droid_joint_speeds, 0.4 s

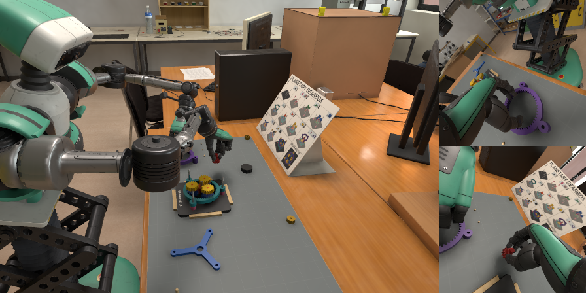R joints 101 12 -95 86 63 -54 44, 558 134 818, 0 1 -100, 77 64 1, 9, tips 15 35 124, 24 60 126, 7 58 126, -10 40 61, -21 39 55. L joints 78 71 -71 103 118 -83 -86, 429 255 800, -1 0 -100, 41 91 0, 46, tips 15 -17 124, 24 -77 125, 7 -77 125, -10 -40 66, -22 -39 60. Torso joints 156. Base. Camera 401 -784 1377, 16 86 -49, 98 -17 2

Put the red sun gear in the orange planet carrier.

[0.19, 0.62, 0.03, 0.77, 0.05, -0.16, 0.16, 1.00, 0.000, 0.000, 0.000, 0.000, 0.000, 0.000, 0.000, 0.000, 0.000, 0.000, 0.001, -0.008, -0.002, 0.003, -0.006, 0.00, 0.00, 0.00, 0.00, 0.00, 0.00, 0.00, 0.53, 0.000, 0.000, 0.000, 0.000, 0.000, 0.000, 0.000, 0.000, 0.000, 0.000, 0.000, 0.000, 0.000, 0.000, 0.000, 0.000, 0.000, 0.000, 0.000]
